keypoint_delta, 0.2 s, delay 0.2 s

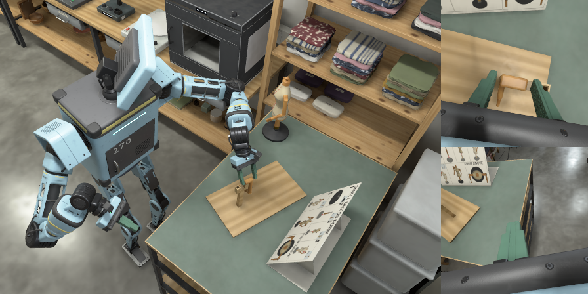R -266 1230 614, 77 58 -25, -31 0 -95, 0. L 164 1336 903, 23 86 -45, -85 -5 -53, 54. Base. Camera 1534, 3 78 63, 100 -3 0

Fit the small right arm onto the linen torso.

R500500500501500504499500496 L500501501520499510481498486 B500500500
